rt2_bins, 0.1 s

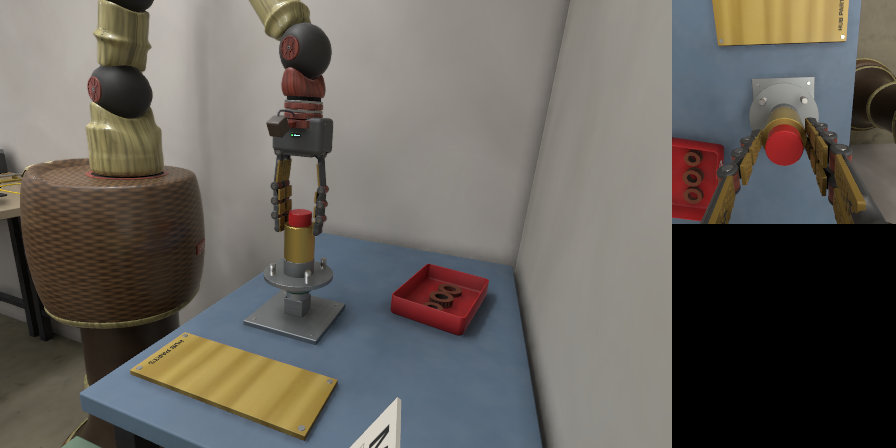R 479 -292 191, 0 0 -100, -93 37 0, 54. Base. Camera 522 -939 378, 3 96 -28, 100 -2 6

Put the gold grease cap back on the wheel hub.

0 128 128 128 128 128 128 125 128 128 128
